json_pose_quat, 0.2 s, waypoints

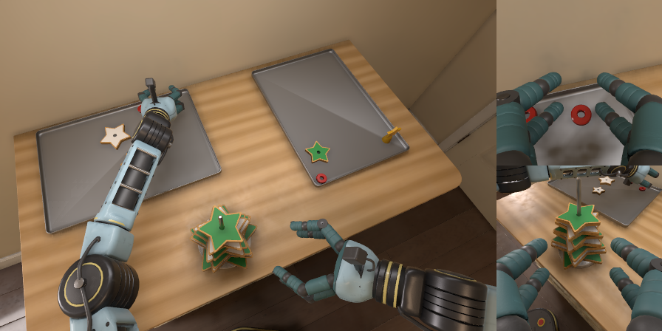R 391 64 179, 27 83 -48, 95 -31 0, 64, tips 19 -40 131, 19 40 131, -19 43 131, -19 -43 131. L 805 415 54, 88 20 -44, 22 -98 0, 35, tips 19 26 131, 19 -26 131, -19 -26 131, -19 26 131. Base. Camera 302 151 668, 45 1 -89, 9 -100 4
{"right": {"position": [0.391, 0.064, 0.179], "rotation": [0.299, -0.697, -0.504, -0.413], "gripper": 0.064, "thumb": [0.019, -0.040, 0.131], "index": [0.019, 0.040, 0.131], "middle": [-0.019, 0.043, 0.131], "ring": [-0.019, -0.043, 0.131]}, "left": {"position": [0.805, 0.415, 0.054], "rotation": [0.058, -0.843, -0.095, -0.526], "gripper": 0.035, "thumb": [0.019, 0.026, 0.131], "index": [0.019, -0.026, 0.131], "middle": [-0.019, -0.026, 0.131], "ring": [-0.019, 0.026, 0.131]}, "base": [0.000, 0.000, 0.000]}

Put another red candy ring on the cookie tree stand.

{"right": {"position": [0.391, 0.064, 0.180], "rotation": [0.298, -0.698, -0.506, -0.411], "middle": [-0.019, 0.044, 0.132], "ring": [-0.019, -0.043, 0.132]}, "left": {"position": [0.809, 0.413, 0.033], "gripper": 0.036}, "base": [0.000, 0.000, -0.001]}
